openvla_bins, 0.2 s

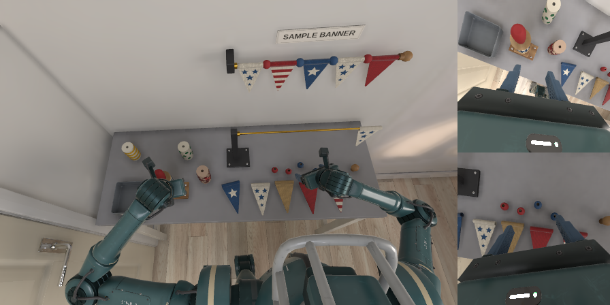R 299 72 908, -7 -7 99, 93 -36 4, 86. L -181 114 782, -2 8 100, 98 -21 4, 52. Base. Camera 990, -5 -42 -91

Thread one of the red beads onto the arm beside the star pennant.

107 132 156 113 128 133 199 128 128 128 128 128 128 120 128 128 128
